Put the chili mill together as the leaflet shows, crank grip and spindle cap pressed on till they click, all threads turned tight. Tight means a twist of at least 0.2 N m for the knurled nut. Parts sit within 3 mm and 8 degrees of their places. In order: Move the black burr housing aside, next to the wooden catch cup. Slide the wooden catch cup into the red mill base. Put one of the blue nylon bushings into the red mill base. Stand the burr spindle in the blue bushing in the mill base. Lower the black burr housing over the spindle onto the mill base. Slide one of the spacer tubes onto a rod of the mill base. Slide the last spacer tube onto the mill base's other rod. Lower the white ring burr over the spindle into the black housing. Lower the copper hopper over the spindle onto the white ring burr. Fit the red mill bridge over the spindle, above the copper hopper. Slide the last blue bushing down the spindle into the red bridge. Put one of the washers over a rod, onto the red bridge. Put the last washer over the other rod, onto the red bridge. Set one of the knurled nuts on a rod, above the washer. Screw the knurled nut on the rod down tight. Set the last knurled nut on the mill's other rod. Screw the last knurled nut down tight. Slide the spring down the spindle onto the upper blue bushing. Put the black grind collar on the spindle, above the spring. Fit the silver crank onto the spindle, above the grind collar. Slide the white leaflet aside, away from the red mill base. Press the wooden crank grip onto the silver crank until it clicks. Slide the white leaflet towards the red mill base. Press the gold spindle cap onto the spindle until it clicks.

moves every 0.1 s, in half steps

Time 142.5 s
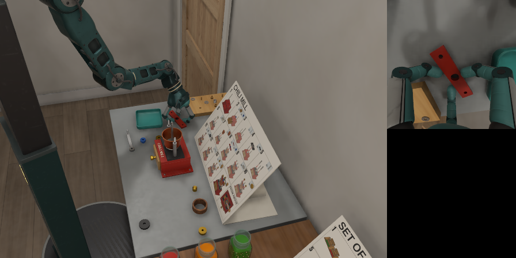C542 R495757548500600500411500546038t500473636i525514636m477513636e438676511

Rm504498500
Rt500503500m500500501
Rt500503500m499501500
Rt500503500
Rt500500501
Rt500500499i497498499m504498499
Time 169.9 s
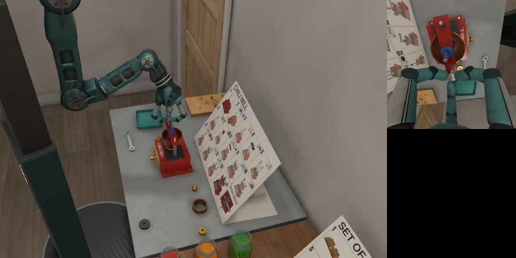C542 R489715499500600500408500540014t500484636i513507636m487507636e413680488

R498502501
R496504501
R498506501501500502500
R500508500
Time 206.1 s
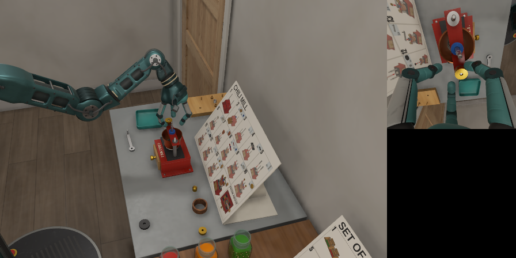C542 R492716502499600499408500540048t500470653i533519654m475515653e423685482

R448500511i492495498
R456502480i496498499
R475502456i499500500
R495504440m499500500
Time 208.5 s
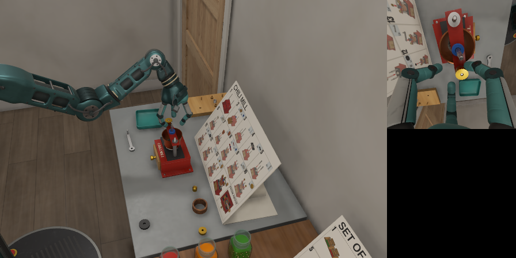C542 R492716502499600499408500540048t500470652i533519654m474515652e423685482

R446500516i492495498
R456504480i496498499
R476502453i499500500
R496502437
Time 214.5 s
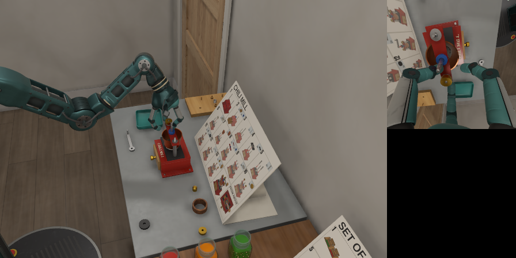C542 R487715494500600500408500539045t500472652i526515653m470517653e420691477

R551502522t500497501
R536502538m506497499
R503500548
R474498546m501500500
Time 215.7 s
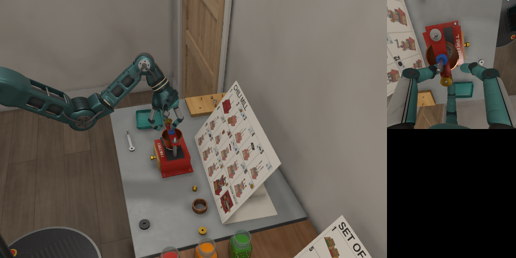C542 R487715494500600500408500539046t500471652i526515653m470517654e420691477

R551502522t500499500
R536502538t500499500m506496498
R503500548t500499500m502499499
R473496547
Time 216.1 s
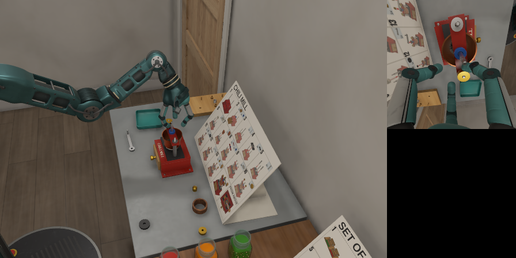C542 R494716500499600499408500540046t500470652i530517654m474515652e424684480

R450498538
R446500516i492496497
R456504480i497498498
R476502453i499500499
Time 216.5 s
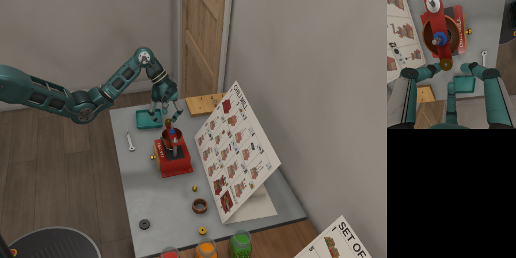C542 R485715504502600500408501539046t500466653i525515652m474515652e418690481

R496502437
R512500442t500508499i501500501
R536496471
R551500500t500499500
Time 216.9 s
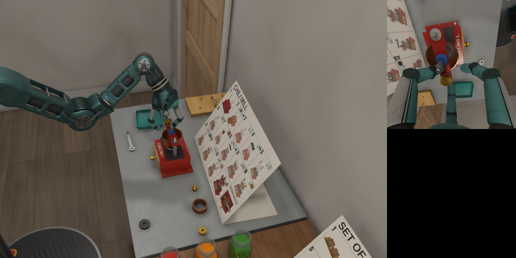C542 R487715494500600500408500539044t500473652i526515652m471517653e420691477

R553502521
R536502538m506497499
R503500548m502499500
R474498546
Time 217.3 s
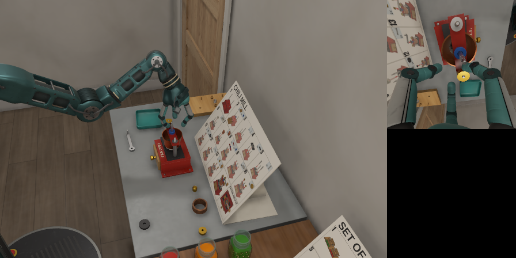C542 R494716500499600499408500540047t500470652i530517654m474515652e424685480

R450498538
R444498517i492495498
R457502482i496498499
R474502454i499499500
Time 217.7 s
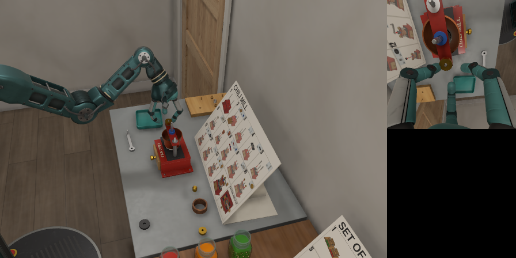C542 R485715504502600500408501539046t500466653i526515652m474515653e418690481

R495504436
R513502438t500508499
R537496469t500505499
R551500500t500501500
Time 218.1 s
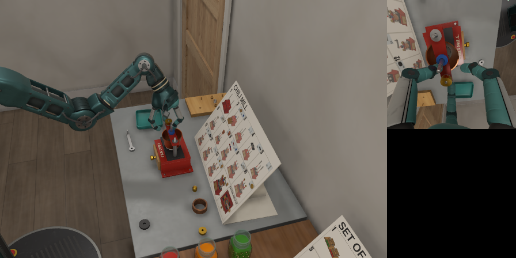C542 R487715494500600500408499539046t500471652i526515653m470517654e420691477

R553502523
R538502539m507496498
R503500548t500499500m503498499
R472496545m501500500
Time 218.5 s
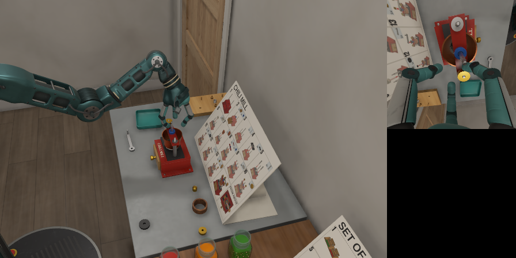C542 R494716500499600499408500540046t500470652i530518654m474515652e424684480

R449498536
R447500518i493496497
R457504482i497498499
R474502454
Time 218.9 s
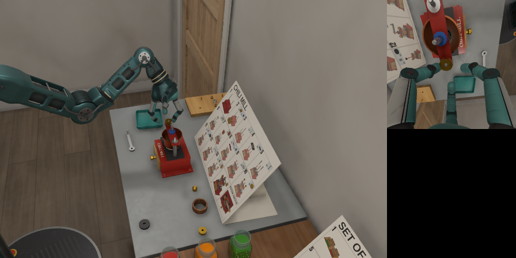C542 R485715504502600500408501540046t500465653i526515652m474515653e418690481

R496502437
R515500443t500508498i501500500
R538496471
R551500500t500500501
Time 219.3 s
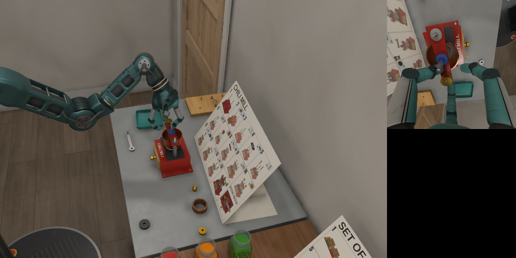C542 R487715494500600500408500539044t500472651i526515652m471517654e420691477

R553502521t500497501
R536504538m506496498
R503500548m502499499
R473496547
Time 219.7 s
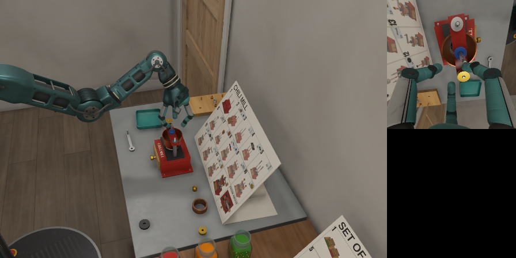C542 R494716500499600499408500540047t500470652i530518653m474515652e424685480

R451498535i495497499
R448500515i492495498
R468502482i496498499
R496500461i499500500
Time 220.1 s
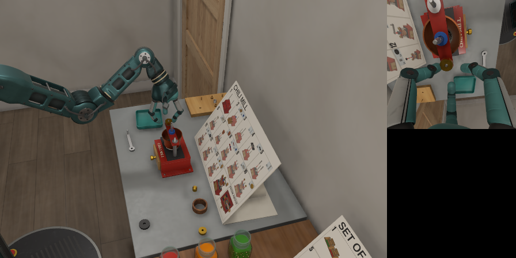C542 R485715504501600500408501540045t500467653i526515652m474515652e418690481

R514502463
R519500482t500503499
R515498499t500501500
R506500504
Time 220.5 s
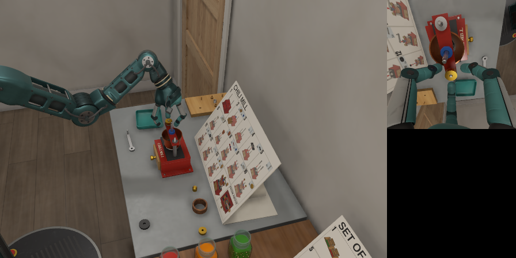C542 R488716499500600500408500540043t500470652i526515652m474515652e420689479

hold
hold
hold
hold
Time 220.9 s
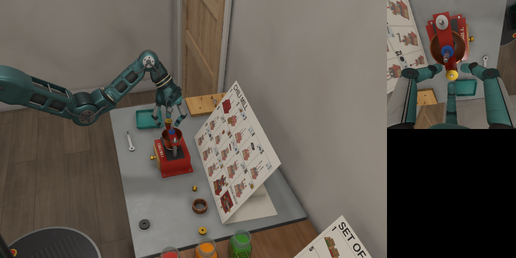C542 R489716499500600500408500540043t500470652i526515652m474515652e420689479

hold
hold
Rt500505500i496498500m504498500
R500502500500494500500
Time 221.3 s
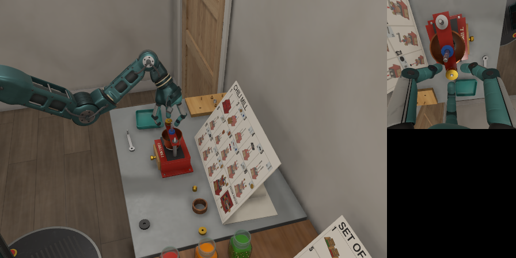C542 R489716499500600500408500540042t500471652i525515652m475515652e420689479

R500502500500468500500i496498500m504498500
R499500498500440500500t500503499i496498499m504498499
R499500498500426500500t500501500i499499500m501499500
R500500500500428500500t500503499i496498499m504498499
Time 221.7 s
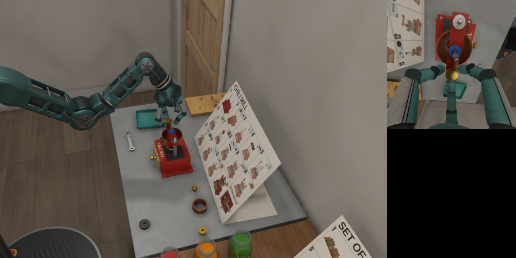C542 R488716499500600499400500504032t500476652i521512652m479512652e419691476

R502500499502454499500t500500501i501500501m499500501
hold
hold
hold
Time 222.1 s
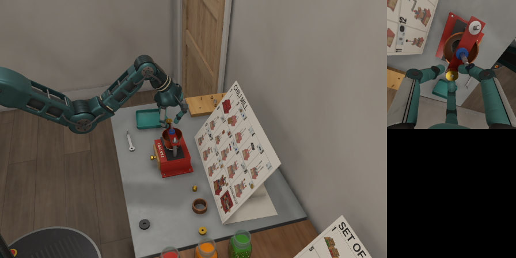C542 R489716499500600500401500484032t500476653i521512653m479512653e419692474

Rt500503500i497498500m503498500
Rt500506500i495497500m505497500
hold
Rt500506500i495497500m505497500
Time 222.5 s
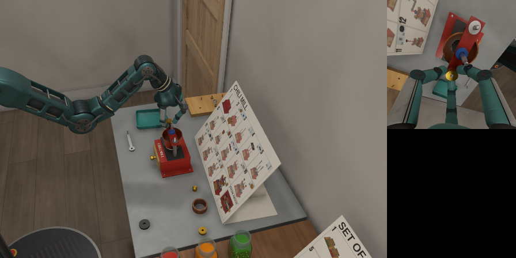C542 R489716499500600500401500484023t500481653i518510653m482510653e419692474

Rt500506500i499500500m501500500
Rt500505497i492496496m507496496
Rt500514492i481489488m519489489
Rt500522487i471483480m529484481
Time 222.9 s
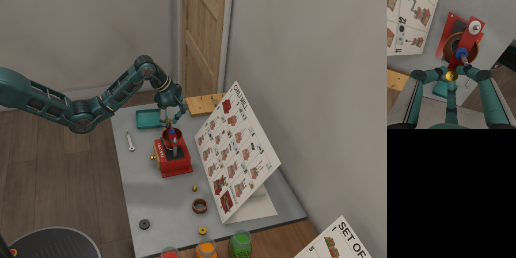C542 R489716499500600500401500484020t500483652i516509652m484509652e419692474

R498500501500504500500t500523486i470483478m530483478
R498498501500528500500i470483479m529483479
R498498501500556500500
R500498500500570500500
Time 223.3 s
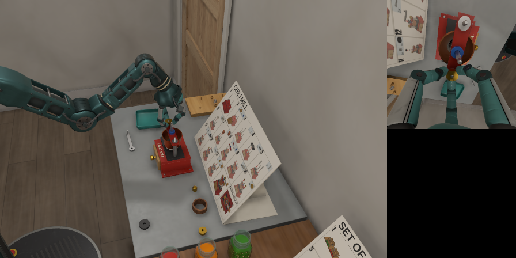C542 R489716499500600500401500510019t500484652i516509652m484509652e419692476

R498498501498572501500
R498498501498572501500
R496498501500572500500
R497498503499574498500
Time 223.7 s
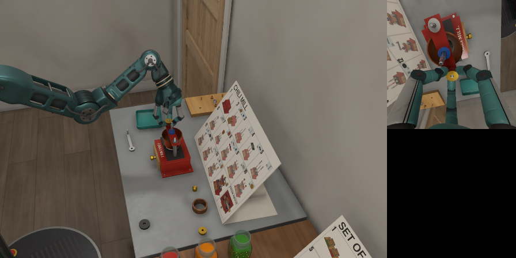C542 R489716499500600500419500558019t500484651i516509652m484509652e421687480

R499498503499568498500
R499498503500544500500
hold
hold
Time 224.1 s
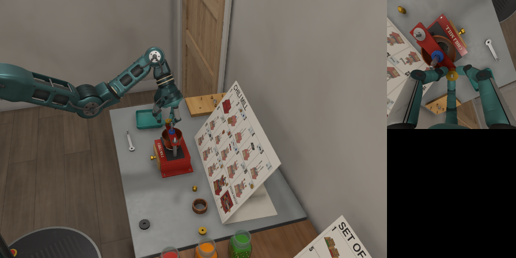C542 R489716499500600500435500576019t500483651i516509652m485509652e424683483

hold
Rt500512494i484491491m516491491
Rt500501500i499500500m501500500
R499498503500504500500t500499500i501500500m499500500
Rt500499500i501501500m499501500
Rt500499499i501501499m498501499
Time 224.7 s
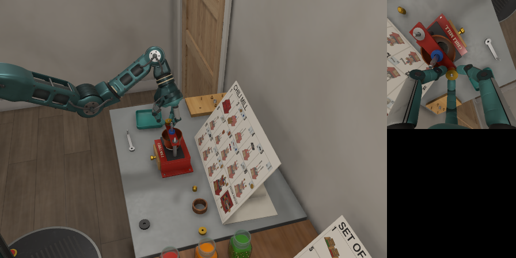C542 R489716499500600500436500577024t500480652i518511653m483510652e424683483

Rt500499499i501501499m498501499
Rt500498499i503501499m497502500
Rt500498499i502501500
hold
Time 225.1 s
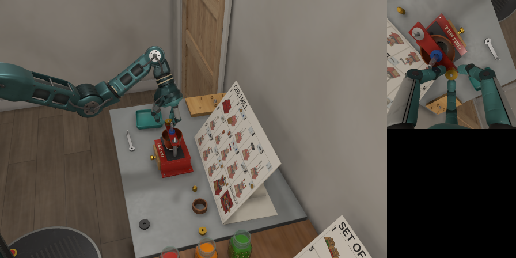C542 R488716499500600500437500577029t500478651i520512652m481511652e424683483

Rt500499500
R500500500500478500500t500499501m499501500
R500500500500442500500t500498501
R499502498500416500500
